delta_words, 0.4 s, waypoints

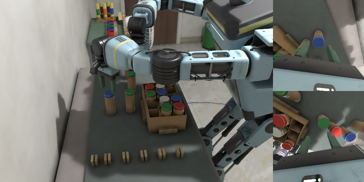R -8 578 1047, 0 100 0, -77 0 64, 58. L -146 593 867, 0 100 0, -77 0 64, 58. Base. Camera 752, -2 58 81, 100 3 0

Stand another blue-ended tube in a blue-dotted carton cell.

R left 93 up 1 away 121 tipaway 0 L down 1 tipaway 0 B500500500
